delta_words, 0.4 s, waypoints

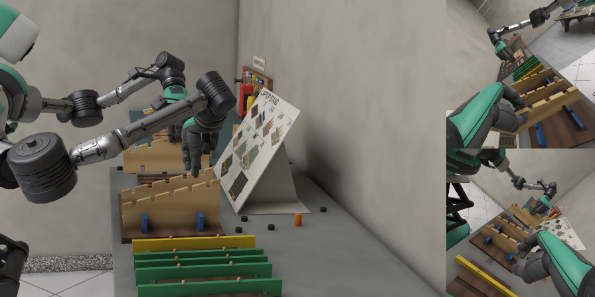R -50 347 1289, -2 99 17, -25 -17 95, 18, tips 15 30 124, 23 63 126, 6 63 125, -10 40 67, -22 39 60. L -114 356 1616, 6 98 -19, -24 20 95, 4, tips 15 -35 124, 24 -54 126, 7 -55 125, -10 -43 56, -22 -41 51. Base. Camera 531, 1 23 97, 100 -3 0

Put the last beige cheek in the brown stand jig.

R right 7 down 17 near 48 tipnear 7 cw 3 open 1t500500500i500500500m500500500r500500500l500500500 L left 4 down 30 near 11 tipaway 5 cw 2 tipleft 3 close 4t502484495i498508497m499507496r500500500l501500500 B500500500
